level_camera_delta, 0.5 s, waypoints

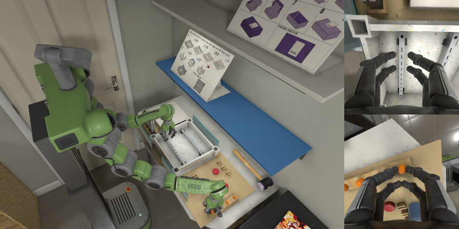R 223 1199 457, 0 100 1, -98 1 -22, 13, tips 18 -14 147, 18 15 147, -18 6 144, -18 -7 144. L -30 1141 940, 1 100 -2, 86 0 50, 24, tips 18 20 147, 18 -20 146, -18 -20 147, -18 20 146. Base. Camera 1240, 0 70 71, 100 0 0

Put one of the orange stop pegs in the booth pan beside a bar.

R481449547501483499487t500508497i500487495m500496498r500504498 L500500500500500500499t500500500i500500499m500500500r500499500 B500500500
